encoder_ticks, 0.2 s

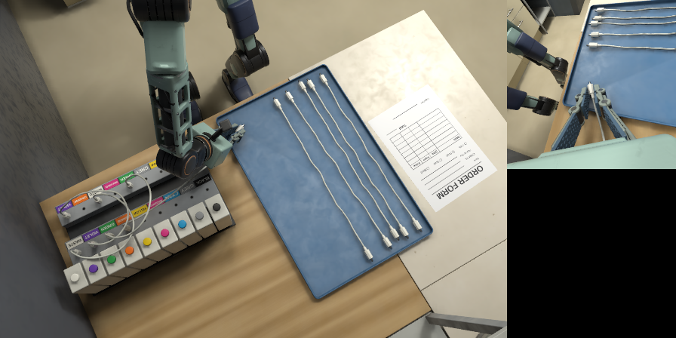R joints 24 70 -4 83 32 64 16, 441 -78 28, -26 59 -77, 91 41 1, 12. Torso joints 391. Base. Camera 827 -225 1160, -23 12 -96, 45 89 0
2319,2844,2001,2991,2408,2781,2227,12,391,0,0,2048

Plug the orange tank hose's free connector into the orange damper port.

2318,2810,1999,3015,2402,2787,2225,0,391,0,0,2048
